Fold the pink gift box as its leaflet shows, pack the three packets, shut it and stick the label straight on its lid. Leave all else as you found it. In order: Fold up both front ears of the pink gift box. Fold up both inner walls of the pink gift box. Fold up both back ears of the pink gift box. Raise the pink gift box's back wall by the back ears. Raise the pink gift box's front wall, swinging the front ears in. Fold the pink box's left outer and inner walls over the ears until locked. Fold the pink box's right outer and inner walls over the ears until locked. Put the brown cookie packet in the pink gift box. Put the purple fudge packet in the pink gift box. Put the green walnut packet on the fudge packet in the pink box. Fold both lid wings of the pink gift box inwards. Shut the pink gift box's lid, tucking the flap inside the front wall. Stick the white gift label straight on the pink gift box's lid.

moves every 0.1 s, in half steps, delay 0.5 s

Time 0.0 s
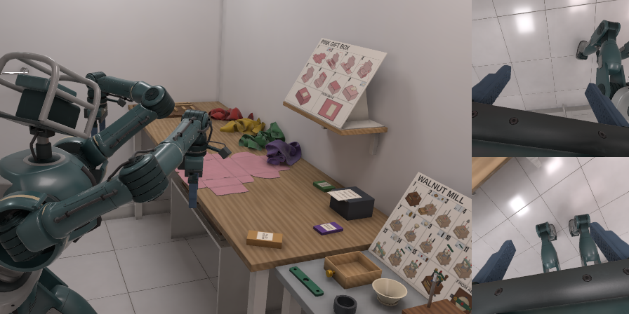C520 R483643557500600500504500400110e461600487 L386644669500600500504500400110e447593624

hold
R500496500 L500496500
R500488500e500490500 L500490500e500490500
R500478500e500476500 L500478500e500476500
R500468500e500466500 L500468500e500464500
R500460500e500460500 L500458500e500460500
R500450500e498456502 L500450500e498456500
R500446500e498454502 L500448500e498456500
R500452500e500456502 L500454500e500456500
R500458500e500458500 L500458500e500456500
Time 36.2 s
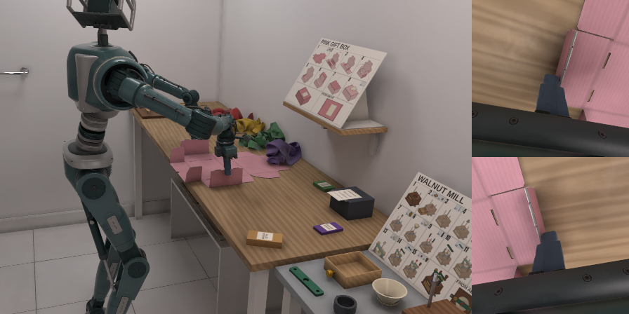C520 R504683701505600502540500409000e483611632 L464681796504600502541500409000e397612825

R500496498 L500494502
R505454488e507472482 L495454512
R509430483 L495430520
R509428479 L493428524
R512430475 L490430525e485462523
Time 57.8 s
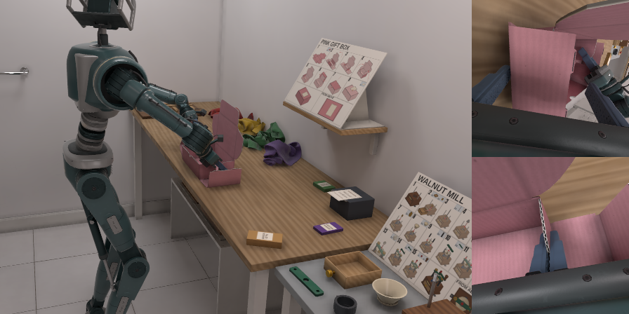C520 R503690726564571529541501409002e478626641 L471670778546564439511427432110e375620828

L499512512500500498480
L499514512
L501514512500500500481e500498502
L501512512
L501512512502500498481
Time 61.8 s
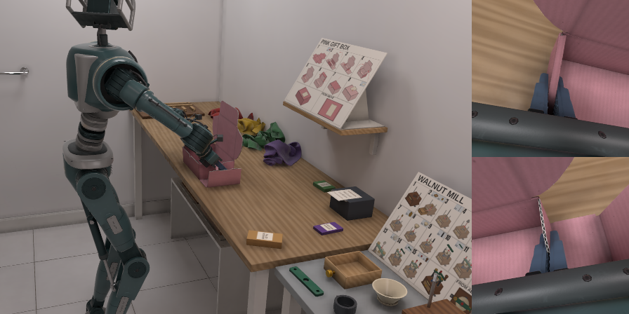C520 R503690726564571528541499409002e478626641 L476686780558577527542500409010e391632817

L489542511
hold
hold
R498504506502502498518 L494526508500500498490
R493496510502502498530 L498516504
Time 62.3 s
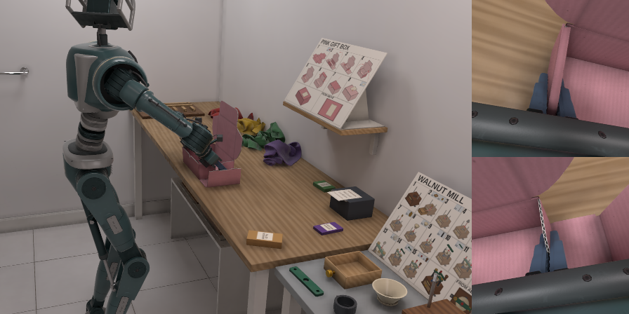C520 R503690726564571529541500409002e478626641 L476689780556579526542501409010e392633816

R478466503e504490496 L500512504e496498502
R465438488500500498540e509478483 L500512504500500496500
R467428478498500506534e512468475
R474440474495498518540e512462471
R484456471490496533540
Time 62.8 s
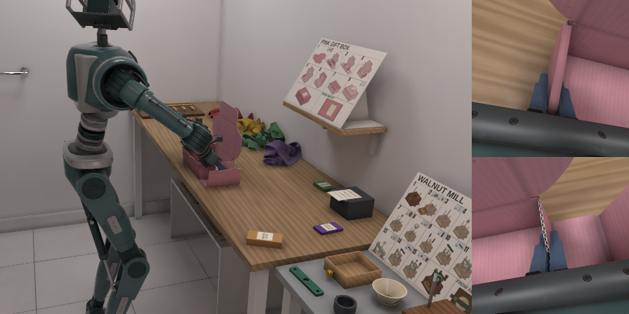C520 R502690727564571529541500409011e478627641 L476690780555580525541501409009e391633816

R490472467487494547540
R498480466489492555540 L500512504
R506484464493490556540
R516492465499490556536
R522498467505492552500
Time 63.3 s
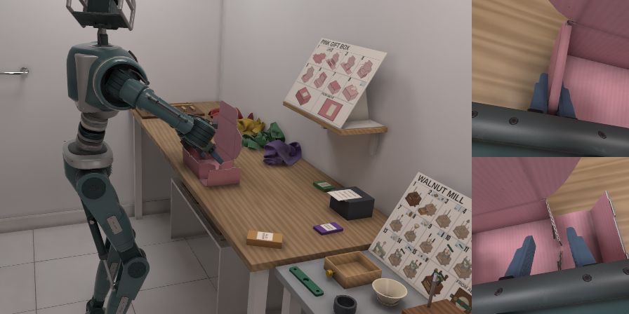C520 R494674722554579527542502409056e481618635 L476690780555580525541500409009e392632816

R517500479506496534500
hold
hold
R500500502
R502504500502500502500
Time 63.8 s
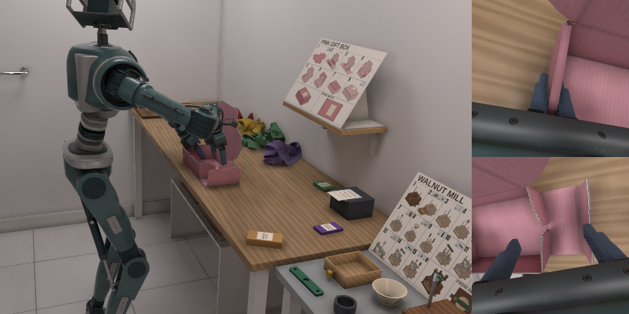C520 R497670712505596527544523413106e481608625 L476690780555580525541500409009e392632816

R510514497519498511500 L500512504496500496500
R517528491539496518500 L500512504492500494500
R515536491551494523500 L498512504492500494500
R506540496553494523500 L500512504492500494500
R502540496553492523500
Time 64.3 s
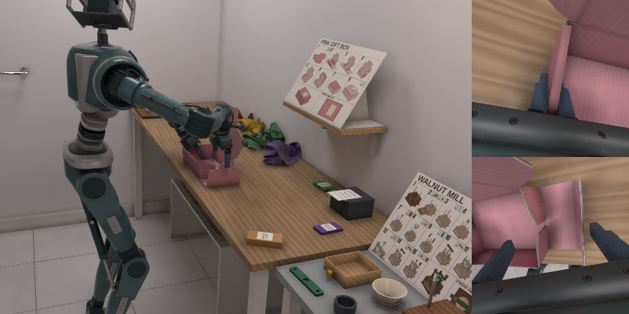C520 R497671711501595530543527414110e480608624 L476690780555580525541500409009e392632816

R500536496549492519500
R493524516531496512500e488534507
R484508535
R486486535502500498500 L500512502502500498500
R491474519500500496500 L500512502504500498500
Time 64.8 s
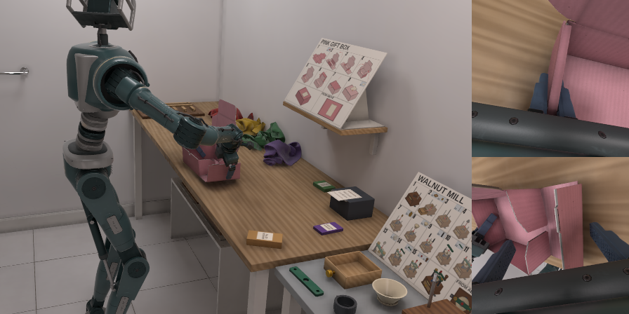C520 R499680710482575564538565435110e472616614 L476690781558579520541493409009e389631818

R495468514500500494500 L500512502506500500500
R493470520502500492500 L500512502508500500500
R488472527503500490500 L500512502510500501500
R486476533503500490500 L500512502510500501500
R484476537503500490500
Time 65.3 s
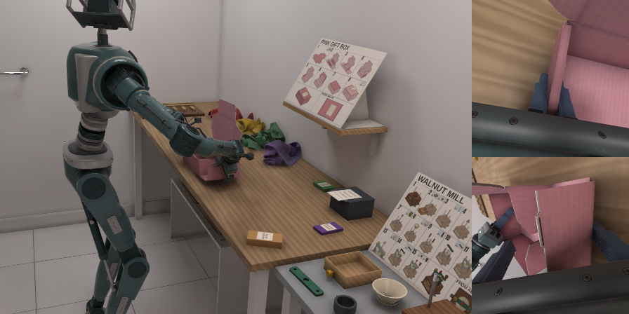C520 R497680715478564574537575446110e471620615 L476690781557579520541494409009e389632818

R481478541502500492500
R479482545502500492500
R481490543502500492486
R493498524502500494500
R504508504502500498476
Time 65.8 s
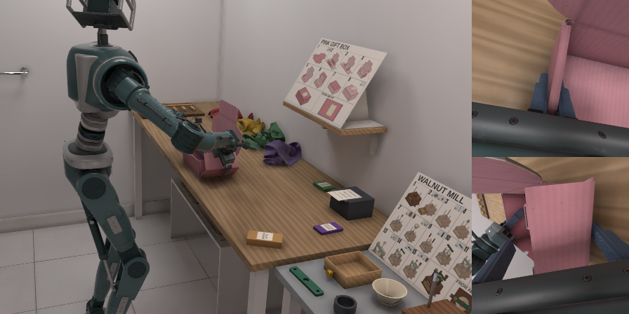C520 R494673721484565575543573446110e472618616 L476690780555580524542499409009e391632816

R508514493
R508514493502498500480
R508512493 L500512502
R508514493500500498481
R509514491
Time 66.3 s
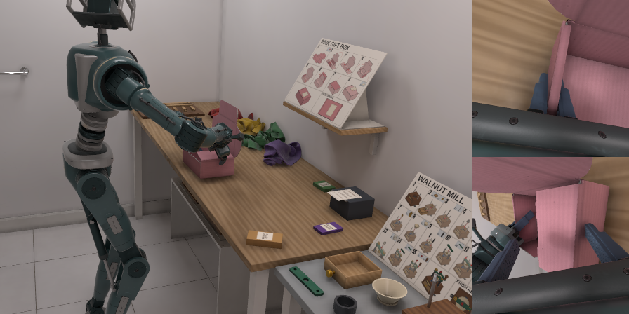C520 R491671729488564576547571447088e474618619 L476690780555580525542499409009e391632816

R508512493500500500481
R510512493500500500500
R508514494500500498500e502496500
R506514498493504490500e508484500
R504512502483508481500e514478505
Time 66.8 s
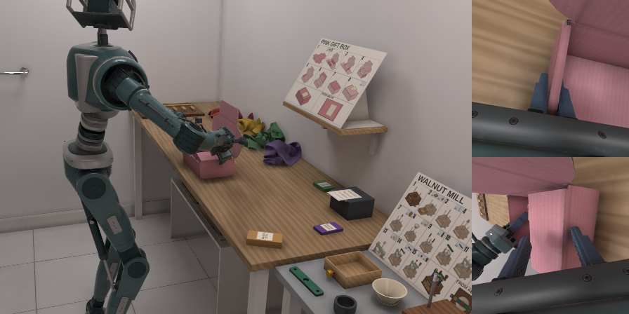C520 R494674726488564576548571448054e473620618 L476690780555580525542500409009e391632816

R502510504479510477500
R502510504477512477500
R502514504478514475497
R504516506476516472500
R506518506474520470500
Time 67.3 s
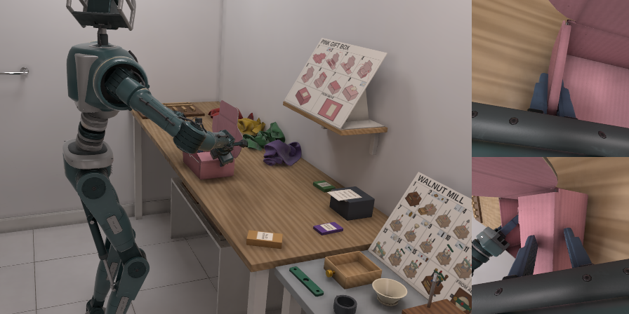C520 R495678725498570571552562441040e474617618 L476690780555580525542500409009e391632816

R508520506472522468497
R508526504468526466500
R508526504466528464490
R510524501472526470500e502532566
R510522497481518479483
